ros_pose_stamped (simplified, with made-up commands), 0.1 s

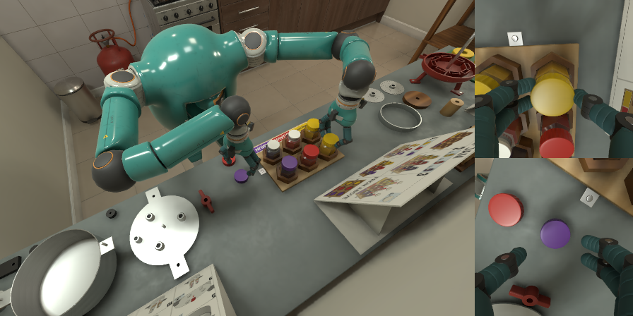R 421 -17 880, -1 0 -100, 84 54 -1, 62, tips 0 -40 145, 12 39 146, -12 39 146. L 498 298 894, 3 -1 -100, 100 -9 3, 40, tips 0 29 145, 12 -28 146, -12 -29 146. Base. Camera 767 -181 1464, -53 24 -82, 49 87 -6
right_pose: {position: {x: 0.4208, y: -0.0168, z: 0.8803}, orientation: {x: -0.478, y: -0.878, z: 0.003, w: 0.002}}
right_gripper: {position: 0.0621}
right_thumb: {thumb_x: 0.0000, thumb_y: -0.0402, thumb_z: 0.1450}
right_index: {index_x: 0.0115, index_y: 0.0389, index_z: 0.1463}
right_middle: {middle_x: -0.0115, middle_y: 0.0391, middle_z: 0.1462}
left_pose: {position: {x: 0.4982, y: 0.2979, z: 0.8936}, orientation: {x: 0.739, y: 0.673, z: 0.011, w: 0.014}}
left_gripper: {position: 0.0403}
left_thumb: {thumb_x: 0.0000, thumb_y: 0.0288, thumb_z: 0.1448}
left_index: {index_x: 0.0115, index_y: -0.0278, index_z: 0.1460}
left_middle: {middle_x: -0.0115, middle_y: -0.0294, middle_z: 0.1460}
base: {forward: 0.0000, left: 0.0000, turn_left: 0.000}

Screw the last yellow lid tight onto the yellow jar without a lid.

right_pose: {position: {x: 0.4213, y: -0.0165, z: 0.8803}, orientation: {x: -0.478, y: -0.878, z: 0.003, w: 0.002}}
right_gripper: {position: 0.0625}
right_thumb: {thumb_x: 0.0000, thumb_y: -0.0404, thumb_z: 0.1450}
right_index: {index_x: 0.0115, index_y: 0.0398, index_z: 0.1464}
right_middle: {middle_x: -0.0115, middle_y: 0.0390, middle_z: 0.1462}
left_pose: {position: {x: 0.4986, y: 0.2972, z: 0.8921}, orientation: {x: 0.844, y: 0.537, z: 0.013, w: 0.012}}
left_gripper: {position: 0.0253}
left_thumb: {thumb_x: 0.0000, thumb_y: 0.0123, thumb_z: 0.1398}
left_index: {index_x: 0.0115, index_y: -0.0143, index_z: 0.1425}
left_middle: {middle_x: -0.0115, middle_y: -0.0154, middle_z: 0.1425}
